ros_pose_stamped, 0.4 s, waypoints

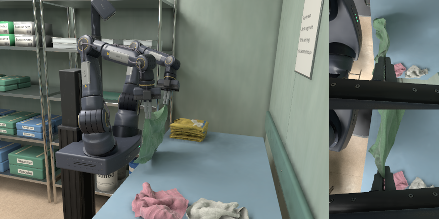R 305 -174 1103, 7 0 -100, 95 32 6, 2. L 307 104 1103, -1 -48 -88, 100 -1 0, 2. Base. Camera 664 -1243 1409, -25 94 -24, 96 27 3
right_pose: {position: {x: 0.3052, y: -0.1741, z: 1.1035}, orientation: {x: 0.583, y: 0.812, z: 0.019, w: 0.029}}
right_gripper: {position: 0.0018}
left_pose: {position: {x: 0.3065, y: 0.1040, z: 1.1032}, orientation: {x: 0.688, y: 0.683, z: -0.175, w: 0.171}}
left_gripper: {position: 0.0020}
base: {forward: 0.0000, left: 0.0000, turn_left: 0.000}

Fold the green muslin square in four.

right_pose: {position: {x: 0.3401, y: -0.1752, z: 1.0744}, orientation: {x: 0.600, y: 0.800, z: 0.018, w: 0.027}}
right_gripper: {position: 0.0001}
left_pose: {position: {x: 0.3413, y: 0.1040, z: 1.0736}, orientation: {x: 0.688, y: 0.684, z: -0.174, w: 0.172}}
left_gripper: {position: 0.0035}
